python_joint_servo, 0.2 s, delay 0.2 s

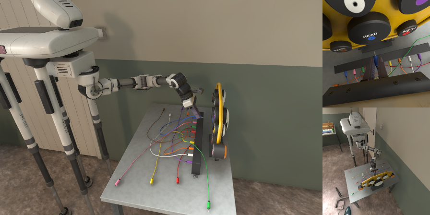R joints -57 78 73 108 -63 -88 -42, 827 47 946, 49 -2 -87, -4 -100 0, 11. Torso joints 609. Base. Camera 843 -855 1517, -20 84 -50, 98 22 -3
arm.servo_j([-0.997, 1.367, 1.279, 1.877, -1.097, -1.531, -0.740])
arm.gripper.move(0.011)
torso.move(0.609)
base.move(0.000, 0.000, 0.000)

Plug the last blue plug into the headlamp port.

arm.servo_j([-0.956, 1.362, 1.298, 1.786, -1.055, -1.490, -0.732])
arm.gripper.move(0.000)
torso.move(0.612)
